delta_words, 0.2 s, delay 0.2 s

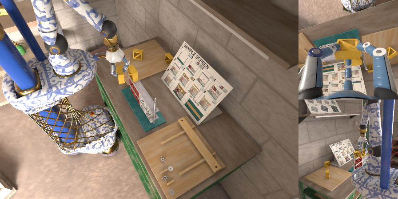R -161 733 717, 5 100 2, 28 -3 96, 45, tips 0 -32 147, 29 16 147, -23 14 148. Base. Camera 992, 0 81 58, 100 0 0

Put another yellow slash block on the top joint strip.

R right 74 up 5 near 46 ccw 13 close 15t500503499i493502499m516491493 B500500500
